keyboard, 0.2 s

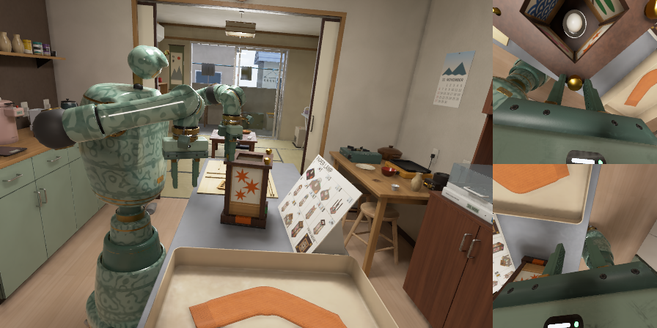R -144 285 702, 0 100 0, -93 0 -38, 40. L -42 288 1002, 0 100 0, 41 0 -91, 33. Base. Camera 1405, 2 30 95, 100 -7 0

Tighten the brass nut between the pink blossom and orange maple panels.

L> d1 r1 s1 q25
